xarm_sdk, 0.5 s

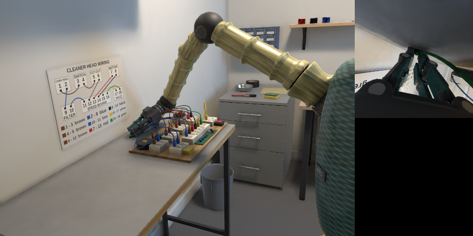R 825 -562 30, 66 64 -40, -70 72 0, 11. Camera 500 701 499, 9 -95 -31, -100 -7 -6
arm.set_servo_cartesian([825.1, -562.1, 30.0, -179.8, 66.4, -135.8])
arm.set_gripper_position(85)

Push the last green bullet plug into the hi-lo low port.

arm.set_servo_cartesian([825.9, -562.4, 45.4, -180.1, 63.8, -136.0])
arm.set_gripper_position(0)
